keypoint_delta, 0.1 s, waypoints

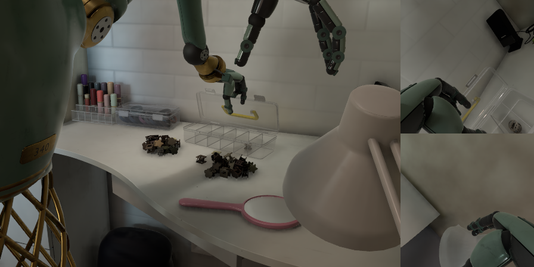R 95 61 450, 0 100 0, 94 0 -33, 81, tips 13 -10 103, 18 89 104, 3 90 105. L 93 245 987, 18 96 22, -62 28 -73, 25, tips 13 -13 105, 13 -65 105, 5 -37 62. Camera 1121, 0 31 95, 100 -1 0

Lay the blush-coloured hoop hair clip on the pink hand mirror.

R502501503 L529534503485500479484512472t500500500i500500500m500500499
